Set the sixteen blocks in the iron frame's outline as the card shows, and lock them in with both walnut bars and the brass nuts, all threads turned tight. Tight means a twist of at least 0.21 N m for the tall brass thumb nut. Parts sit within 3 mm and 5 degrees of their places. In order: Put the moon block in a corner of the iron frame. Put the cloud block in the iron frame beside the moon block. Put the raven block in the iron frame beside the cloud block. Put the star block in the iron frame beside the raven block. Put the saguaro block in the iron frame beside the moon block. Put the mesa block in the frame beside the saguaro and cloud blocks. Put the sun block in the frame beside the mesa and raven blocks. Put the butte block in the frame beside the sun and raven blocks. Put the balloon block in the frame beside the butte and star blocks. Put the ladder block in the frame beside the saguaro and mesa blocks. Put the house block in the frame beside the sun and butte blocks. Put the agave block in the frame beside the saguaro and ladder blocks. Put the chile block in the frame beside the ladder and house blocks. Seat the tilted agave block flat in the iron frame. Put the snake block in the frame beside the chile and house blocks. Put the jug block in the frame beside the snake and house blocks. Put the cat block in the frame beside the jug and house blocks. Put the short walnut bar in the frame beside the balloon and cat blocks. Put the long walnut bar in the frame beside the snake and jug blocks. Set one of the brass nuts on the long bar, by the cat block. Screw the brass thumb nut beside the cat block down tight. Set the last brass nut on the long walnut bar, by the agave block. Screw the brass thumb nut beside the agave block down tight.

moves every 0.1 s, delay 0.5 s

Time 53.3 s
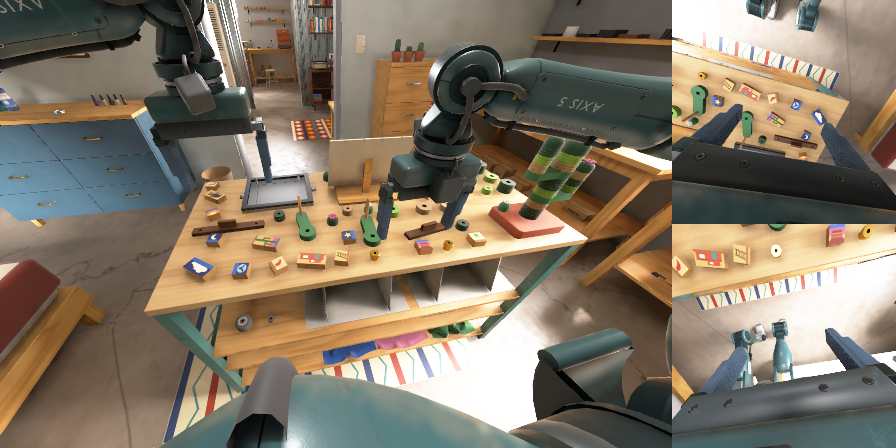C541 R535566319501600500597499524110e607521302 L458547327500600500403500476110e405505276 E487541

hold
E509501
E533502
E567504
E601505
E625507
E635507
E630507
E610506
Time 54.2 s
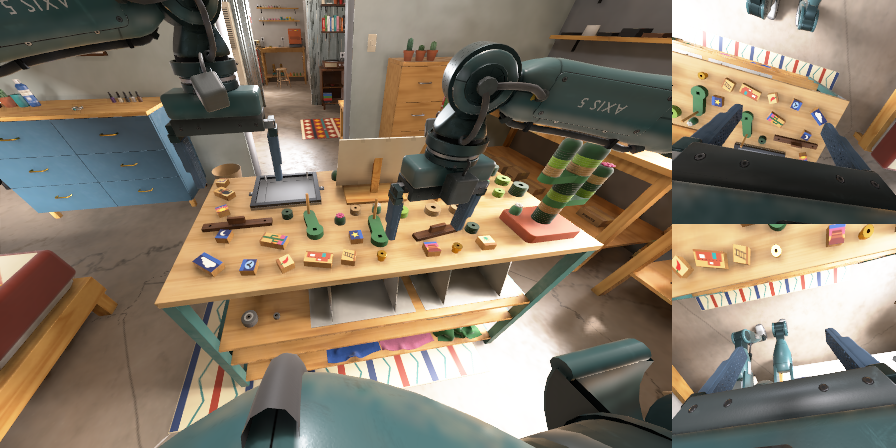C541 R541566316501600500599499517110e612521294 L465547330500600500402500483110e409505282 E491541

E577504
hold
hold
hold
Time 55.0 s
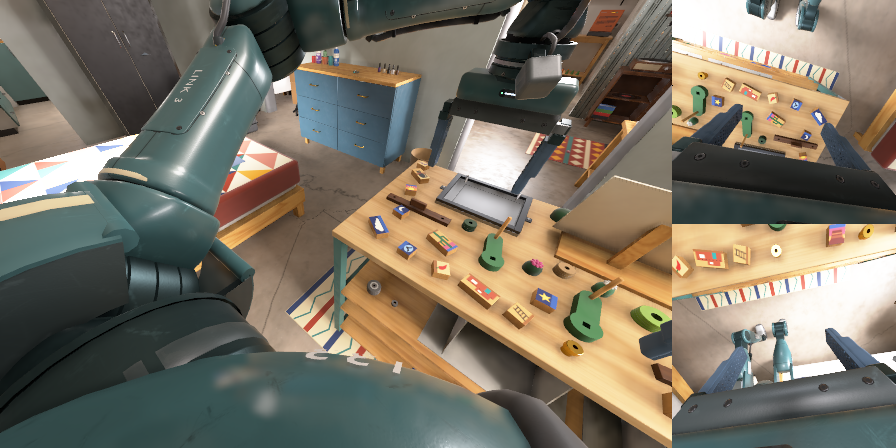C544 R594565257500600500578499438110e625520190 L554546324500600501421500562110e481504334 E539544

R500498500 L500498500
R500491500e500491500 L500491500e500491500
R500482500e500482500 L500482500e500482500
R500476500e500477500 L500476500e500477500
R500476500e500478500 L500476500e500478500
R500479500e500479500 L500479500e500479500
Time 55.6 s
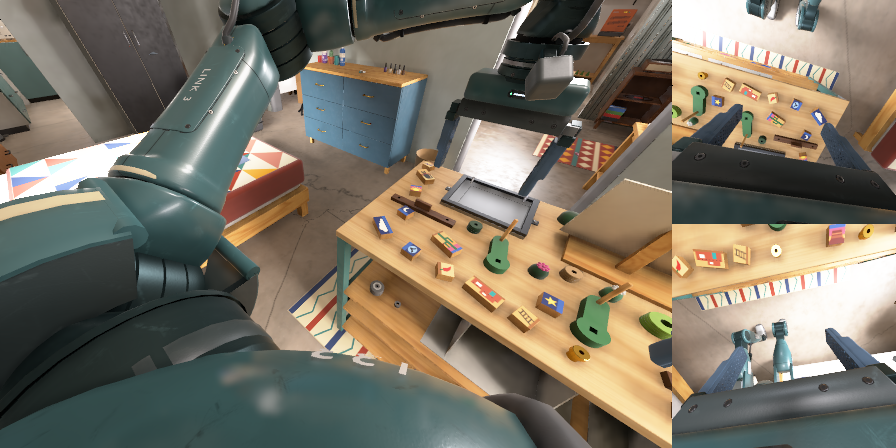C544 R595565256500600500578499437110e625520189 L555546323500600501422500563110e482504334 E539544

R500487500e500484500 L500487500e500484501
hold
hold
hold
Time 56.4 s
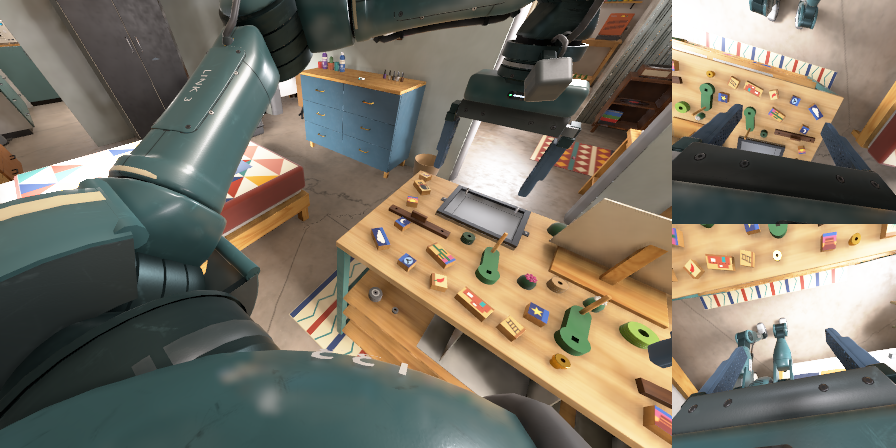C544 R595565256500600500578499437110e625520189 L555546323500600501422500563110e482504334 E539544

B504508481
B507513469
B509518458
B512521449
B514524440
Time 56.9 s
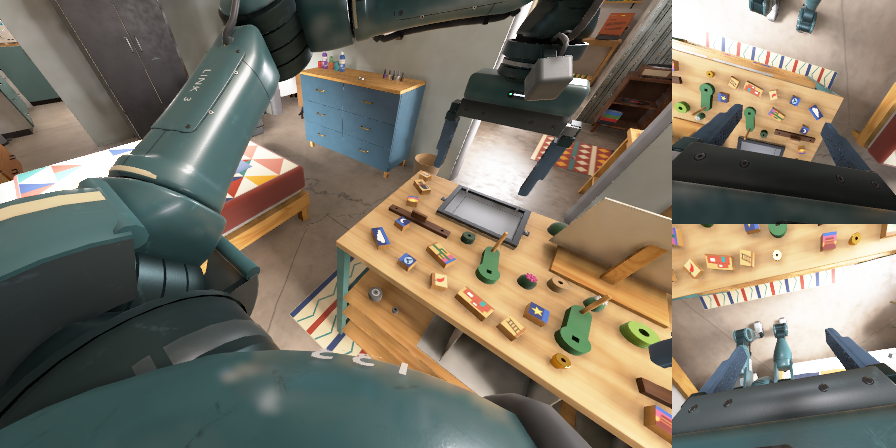C544 R595565256500600500578499437110e625520189 L555546323500600501422500563110e482504334 E539544

B515527433
B516530427
B518532423
B519532421
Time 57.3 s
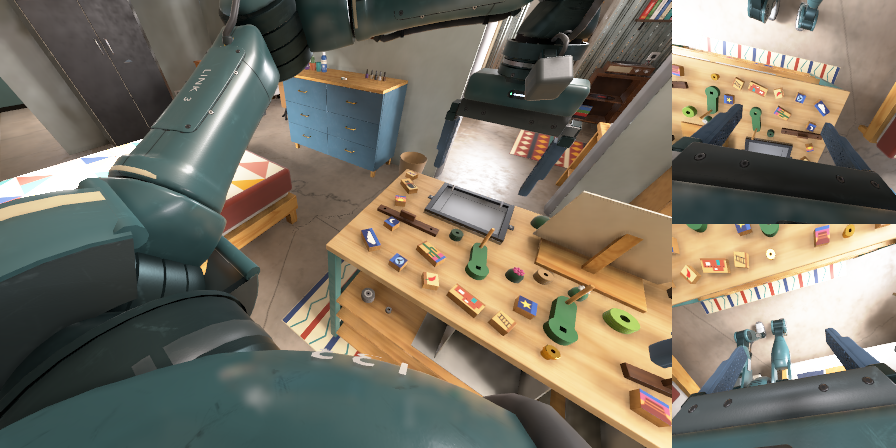C544 R595565256500600500578499437110e625520189 L555546323500600501422500563110e482504334 E539544

B519532420
B519532421
B518531424
B517529428
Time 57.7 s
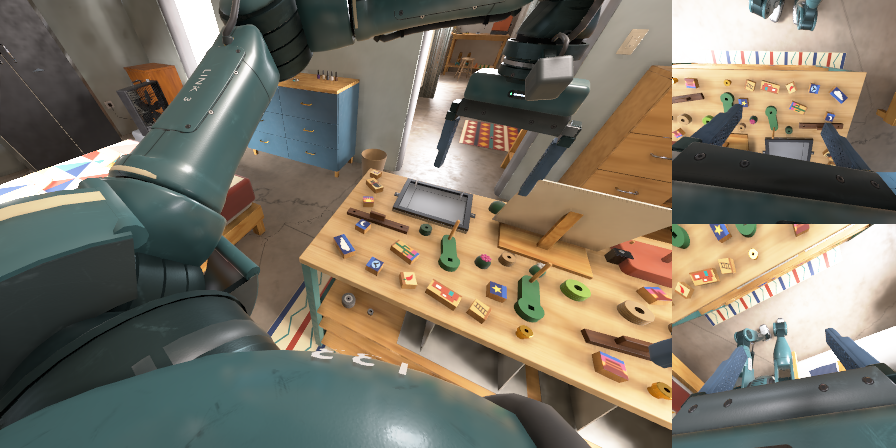C544 R595565256500600500578500437110e625520189 L555546323500600501422499563110e482504334 E539544

B515526434
B513524441
B511521450
B509516461
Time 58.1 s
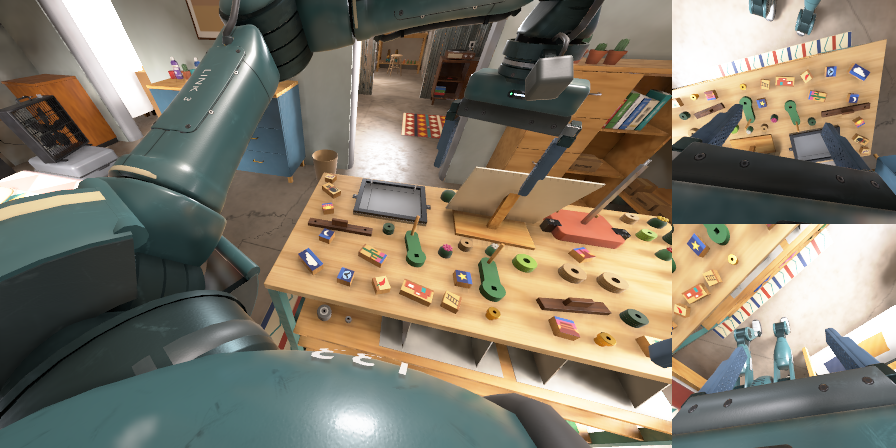C544 R595565256500600500578500437110e625520189 L555546323500600501422499563110e482504334 E539544

B506511471
B504507482
hold
hold
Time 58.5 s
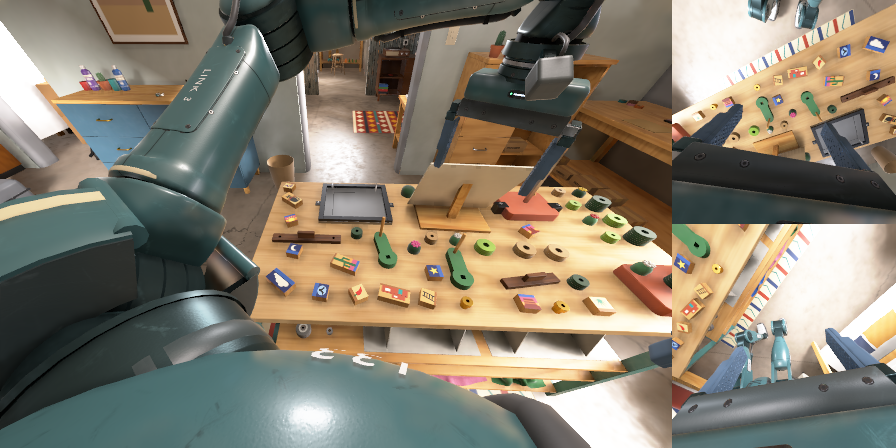C544 R595565256500600500578500437110e624520189 L555546323500600501422499563110e482504334 E539544

hold
hold
hold
L499501501500499500460
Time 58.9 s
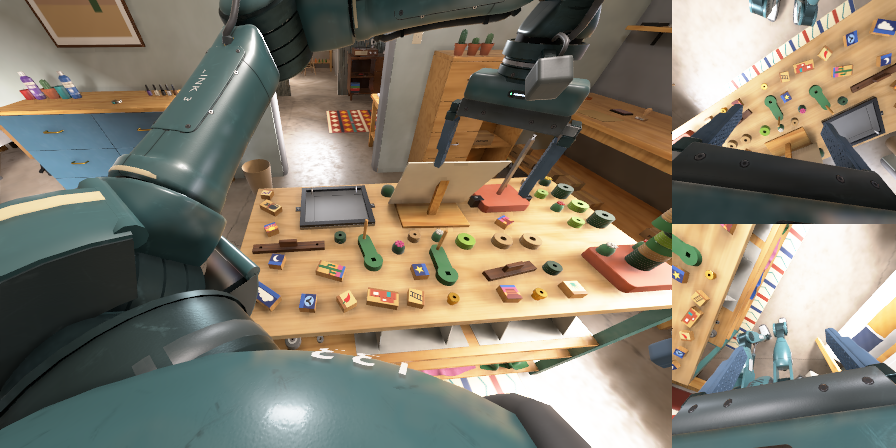C544 R595565256500600500578499437110e624520189 L555546323500600501422499563110e482504334 E539544

L495504501500497500460
L489509503500493500460
L478517507500486500460
L467525510500479500467
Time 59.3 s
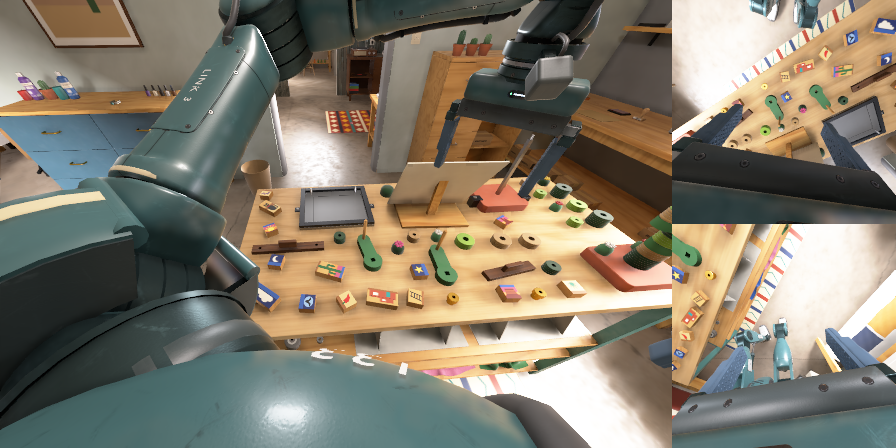C544 R595565256500600500578499437110e625520189 L555546323500600501422500563110e482504334 E539544

L457532512500474500500
L452537513500471500500
L450539514499469500500e447516507
L449538514499469500500
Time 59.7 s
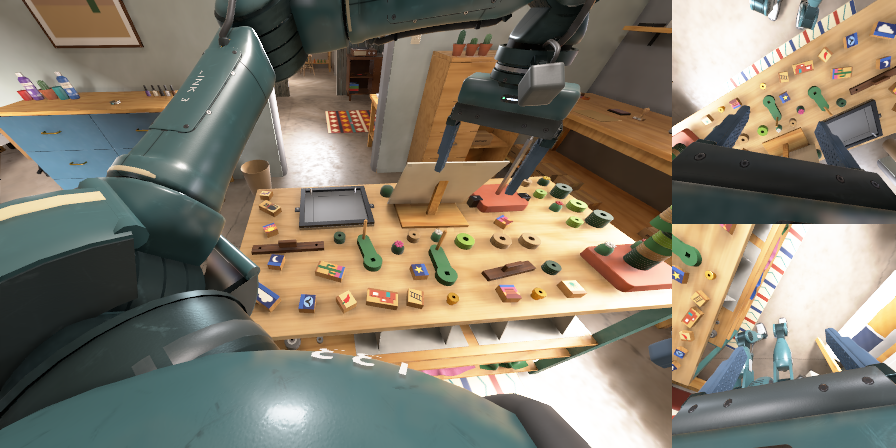C544 R595565256500600500578499437110e624520189 L554547324500600501420500560091e480505335 E539544

L449538514500469500500
L450538514500469501500
L450539514500468501500
L450538514500468500500
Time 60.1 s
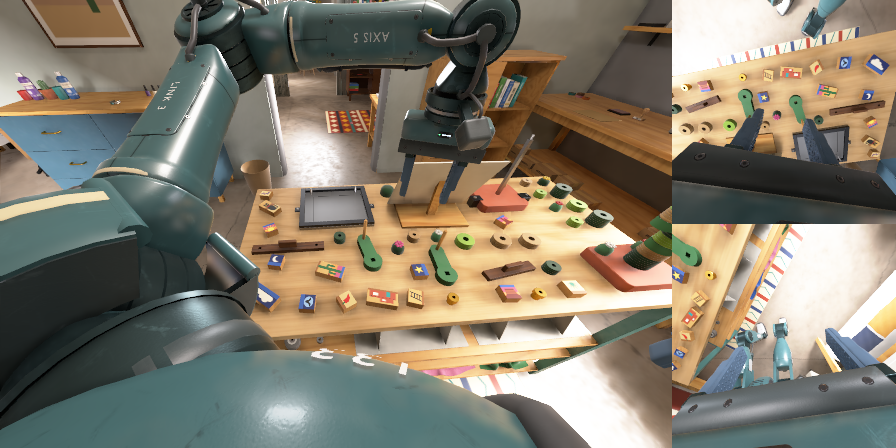C544 R595565256500600500578500437110e625520189 L536561329500600501404500526054e462510340 E539544

L450538514500469500500
L450538514500469500500
L450539514500469501500
L450539514500469501500
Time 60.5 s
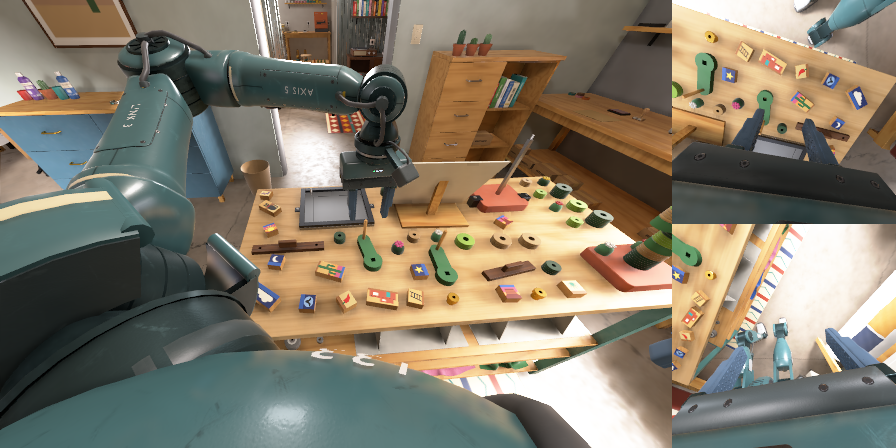C544 R595565256500600500578500437110e625520189 L515577335500600501402501481054e440519340 E539544

L450538514500469500500
L450537514500469500500
L453536513500471500500
L458534512500475501500
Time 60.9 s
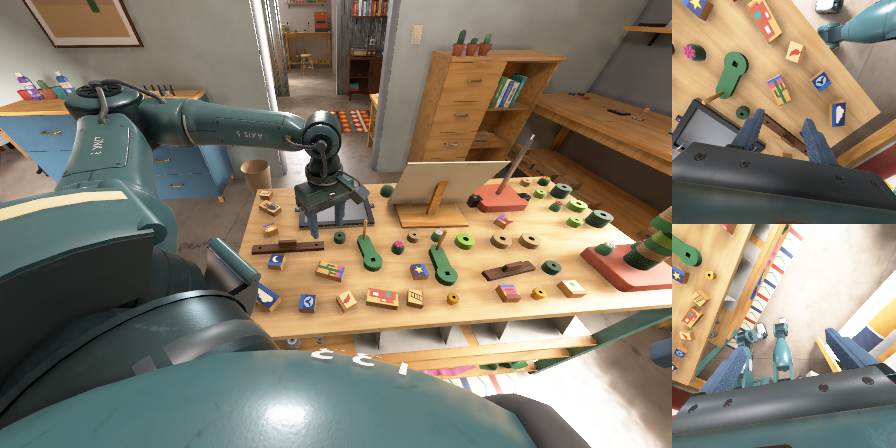C544 R595565256500600500578500437110e625520189 L493594340501600500421501439054e418531333 E539544

L468529509500481501500
L479522506500487500500
L490513503500493500500
L497506501
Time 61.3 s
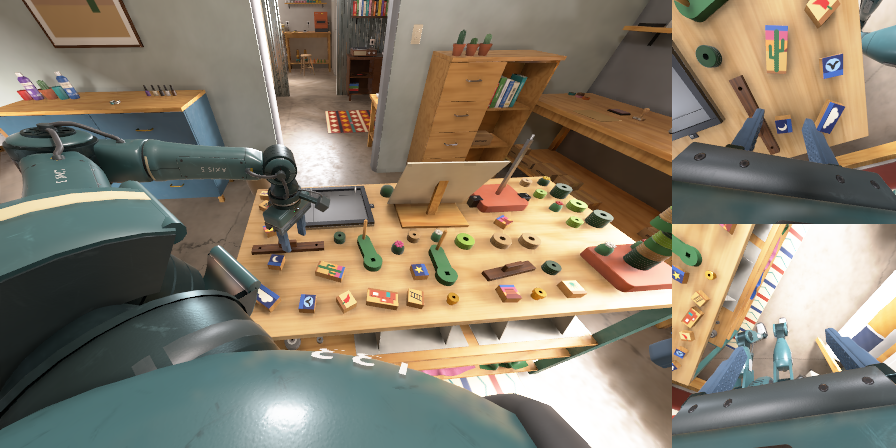C544 R595565256500600500578500437110e625520189 L474608345500600500452500412054e403540320 E539544

L500503500
hold
hold
hold
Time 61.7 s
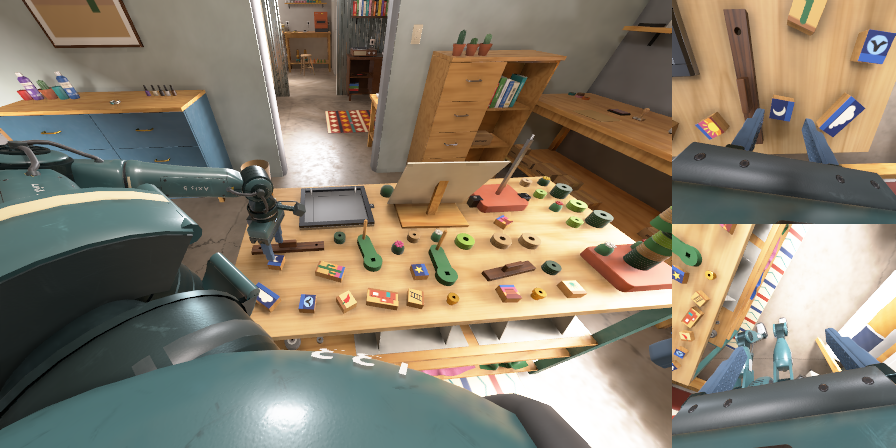C544 R595565256500600500578499437110e625520189 L457623350500600500485500401054e397542313 E539544

L499506501501501500497
L498514502
L498521501
L499524500
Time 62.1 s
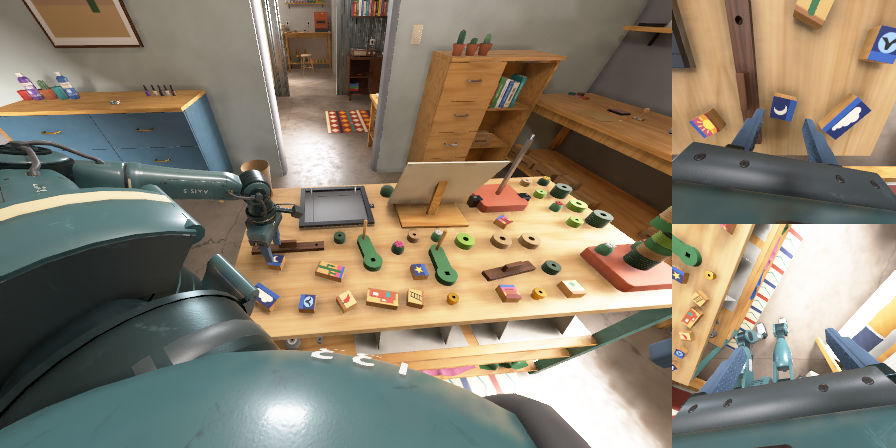C544 R595565256500600500578499437110e625520189 L456625350500600500488500401054e397542313 E539544

L500522500
L500517500
L500510500
L500505500
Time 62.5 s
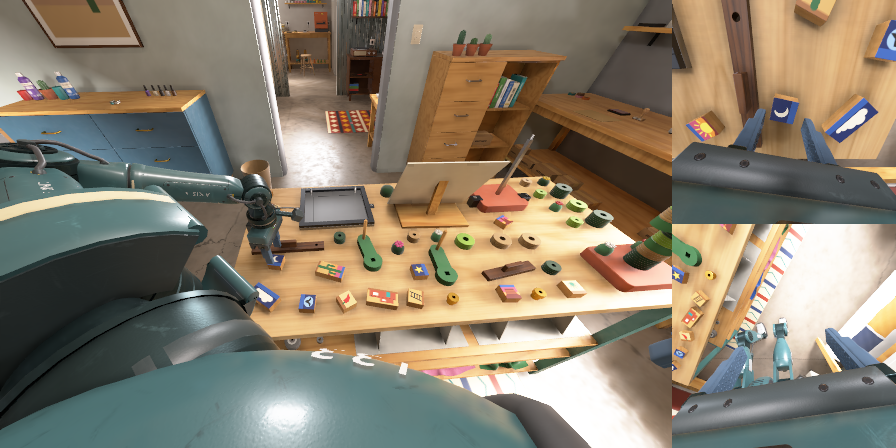C544 R595565256500600500578499437110e625520189 L456629351500600501487500401051e398542314 E539544

hold
hold
hold
L500500500500500500478
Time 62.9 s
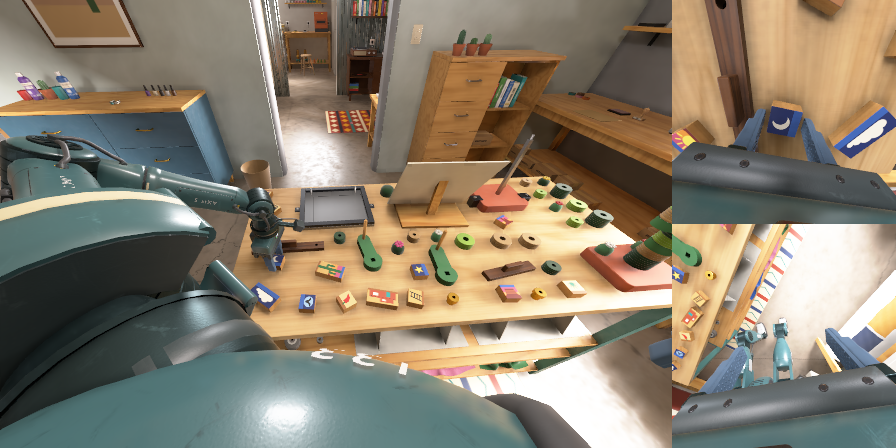C544 R595565256500600500578499437110e625520189 L456637350500600500487500401051e401542318 E539544

hold
hold
hold
hold
hold
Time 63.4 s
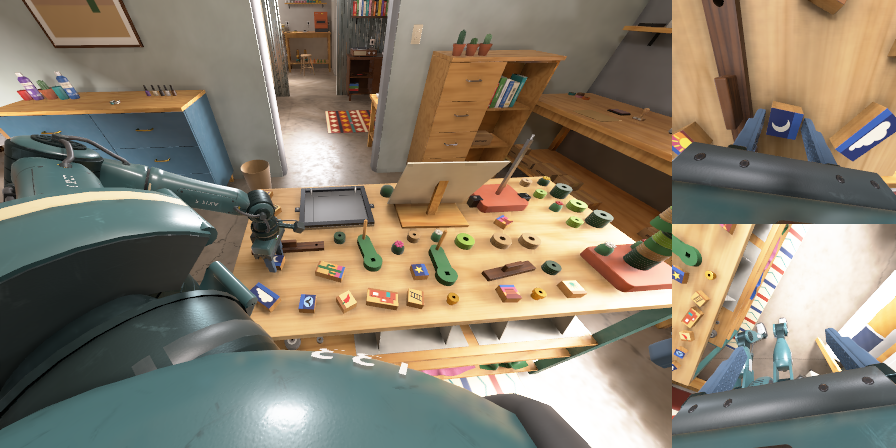C544 R595565256500600500578499437110e625520189 L456638350500600501487501401051e402542319 E539544

L500497500
L500493500
L501485500
L501478500
L500473500
L499472501500501500500
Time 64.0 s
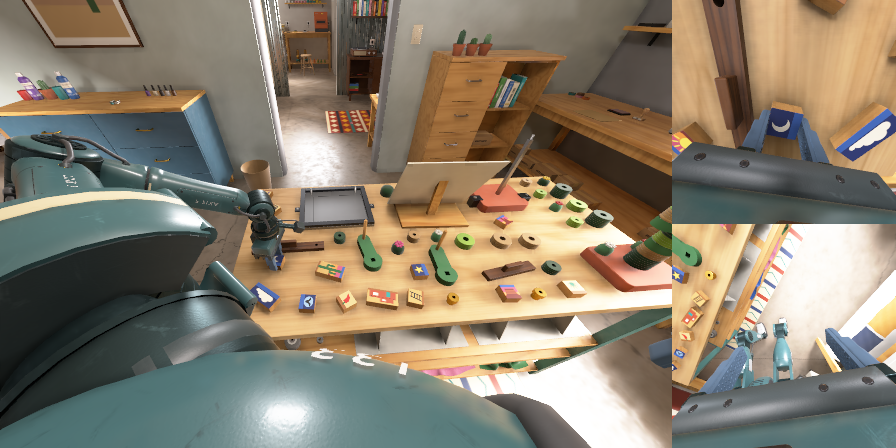C544 R595565256500600500578499437110e625520189 L456638350500600501487501401039e402542319 E539544

L494472504500503500500
L486473509500507500500
L476473515500512500500
L465472521500516500500
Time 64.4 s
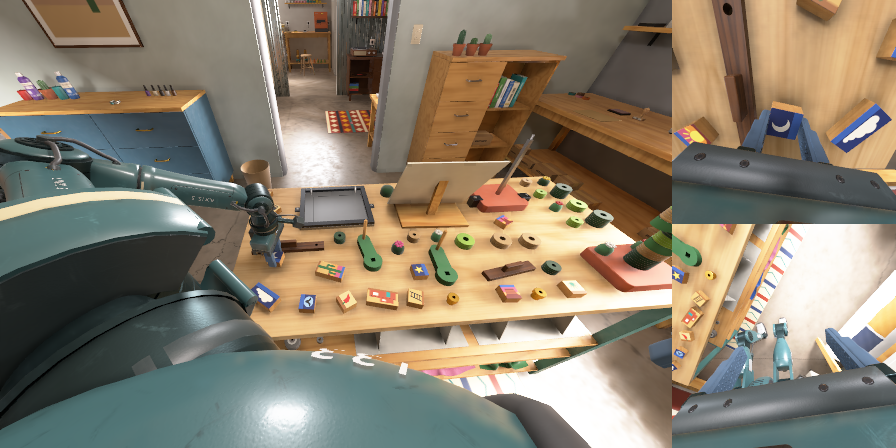C544 R595565256500600500578499437110e625520189 L456632350500600501486501401039e399542316 E539544

L459473524500518500500
L460475523500519500500
L468480519500516501500
L479487513500511501500
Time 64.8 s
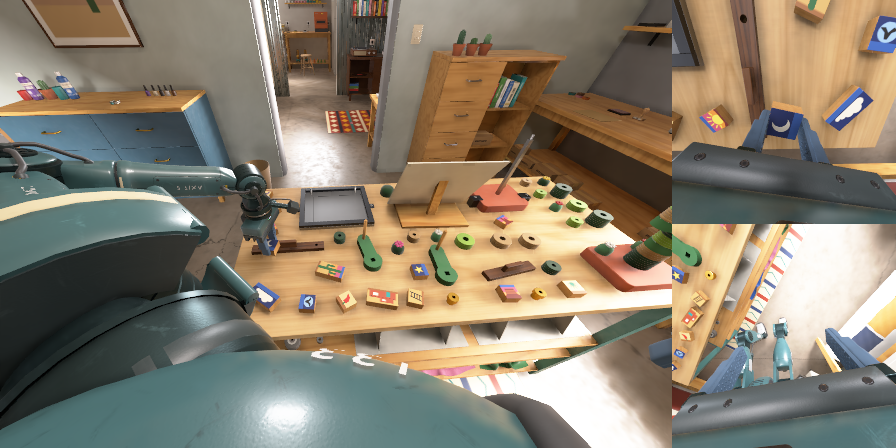C544 R595565256500600500578499437110e625520189 L453620352500600501481501402039e395542310 E539544

L488493507500506500500
L495498502500502500500
hold
L501500500
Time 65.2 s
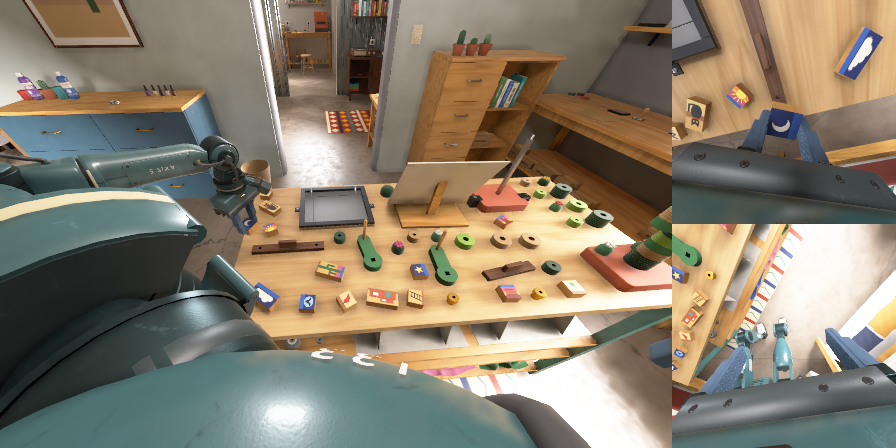C544 R595565256500600500578499437110e625520189 L437609361501600500458501409039e391543302 E539544

hold
hold
hold
B498501497
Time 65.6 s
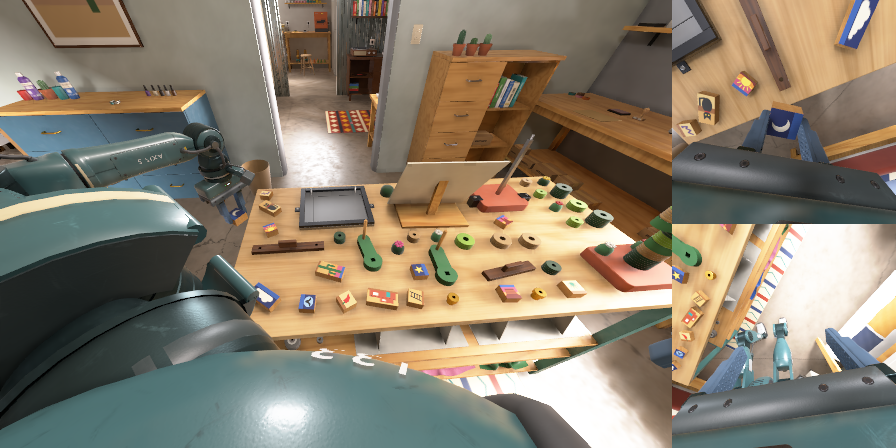C544 R595565256500600500578499437110e625520189 L431605365501600500448500414039e391542301 E539544

B494503492
B489505486
B485507480
B480509473
B476511467
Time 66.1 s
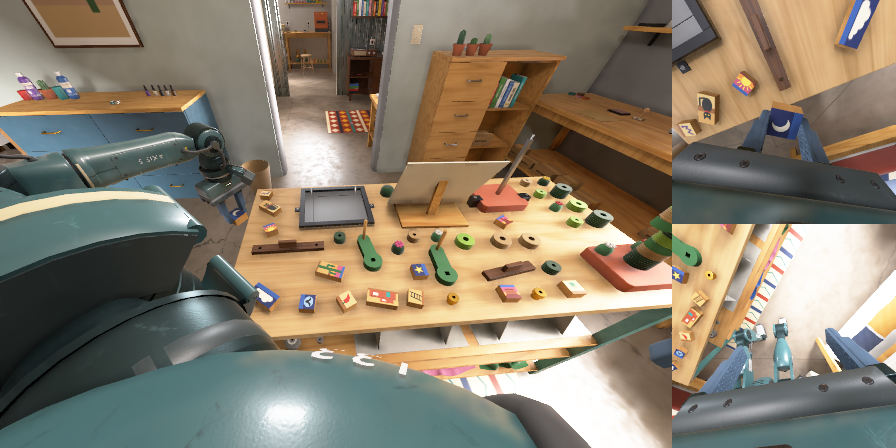C544 R595565256500600500578499437110e625520189 L431605365500600500448500414039e391542302 E539544

B472514462
B469516457
B465518452
B461519447
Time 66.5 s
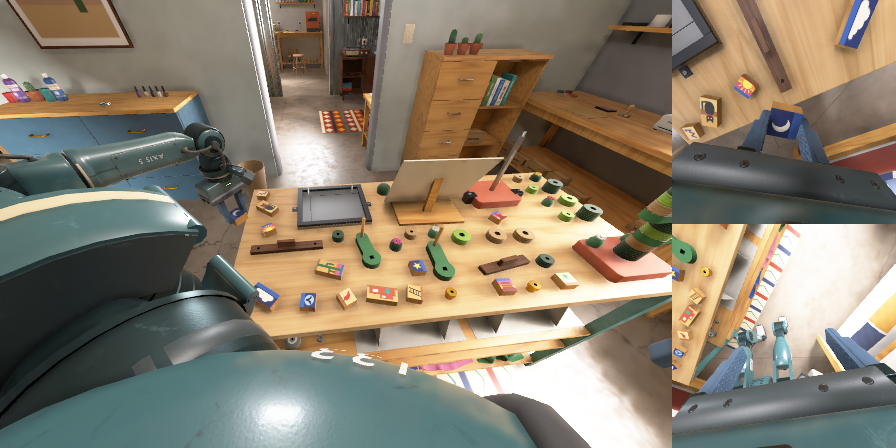C544 R595565256500600499578499437110e623520187 L431605365500600500448500414039e390542302 E539544

B458521442
B455524437
B452526433
B449527429
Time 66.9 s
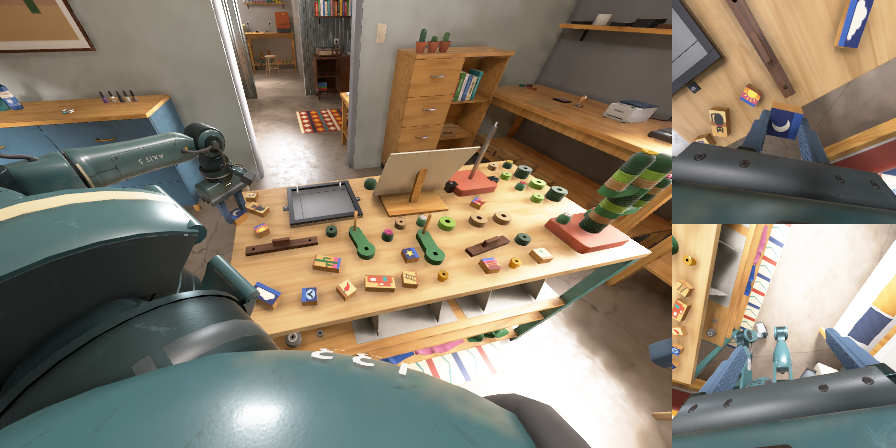C544 R595565256500600500578500437110e624520189 L431605365500600500448500414039e391542302 E539544

B447528426
B445530423
B444531420
B442532418
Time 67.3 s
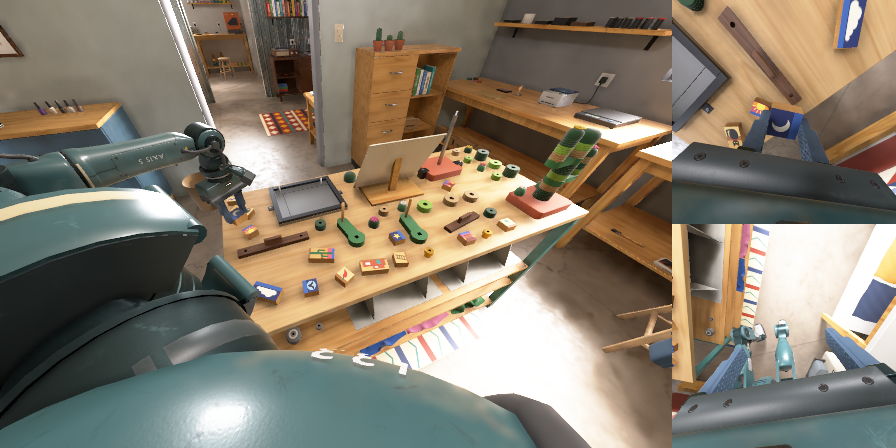C544 R595565256500600500578500437110e624520189 L431605365500600500448500414039e391542302 E539544

B440533416
B439533415
B439534413
B438534413
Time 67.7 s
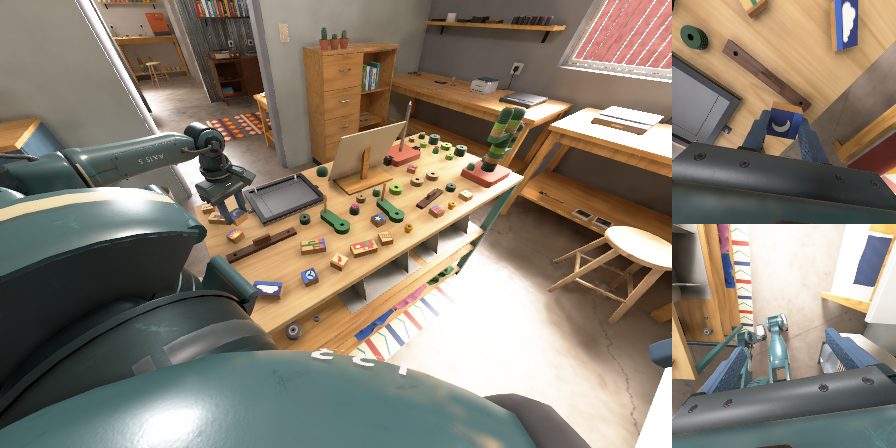C544 R595565256500600500578500437110e624520189 L431605365500600500448500414039e390542302 E539544

B438534413
B438534413
B439534413
B439534414
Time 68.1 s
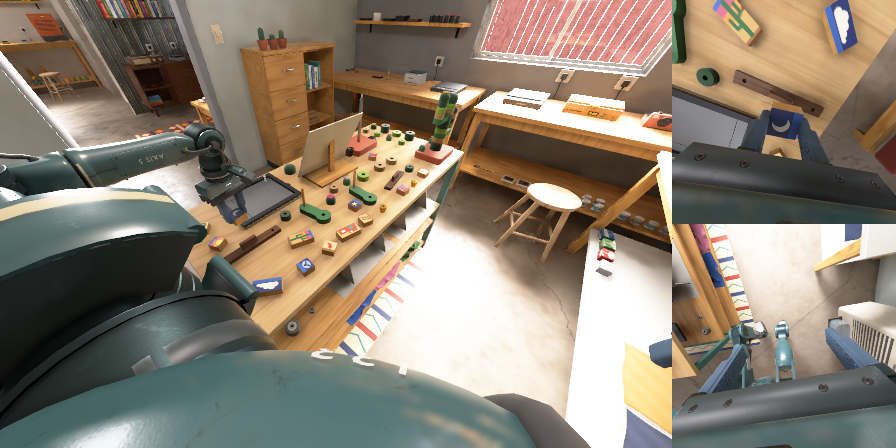C544 R595565256500600500578500437110e624520189 L431605365500600500448500414039e391542302 E539544

B440533416
B442532418
B443531419
B445530423
